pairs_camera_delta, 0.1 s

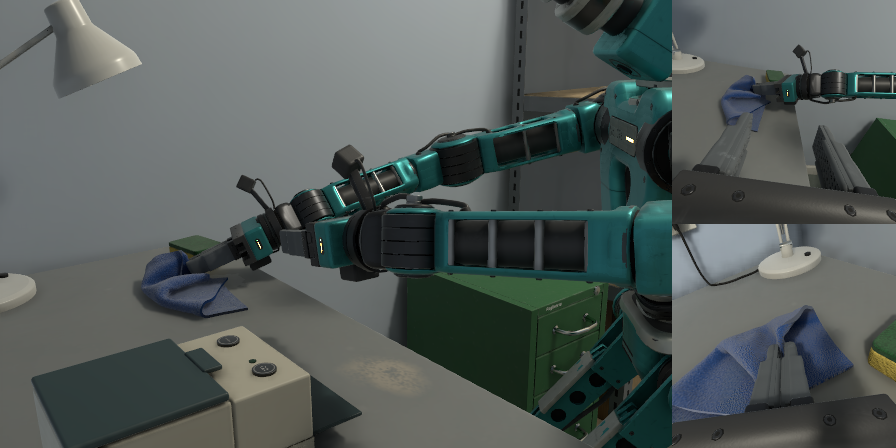R -228 69 1035, -90 43 -11, -21 -19 96, 4. L -25 16 793, -48 0 88, 87 -16 48, 65. Camera 1161, -3 -96 -26

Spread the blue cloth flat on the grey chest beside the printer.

R: position x=+14 y=+6 z=-15 rotation rx=+0.0 ry=+0.0 rz=-0.1 grip=-4 | L: position x=+0 y=+0 z=+0
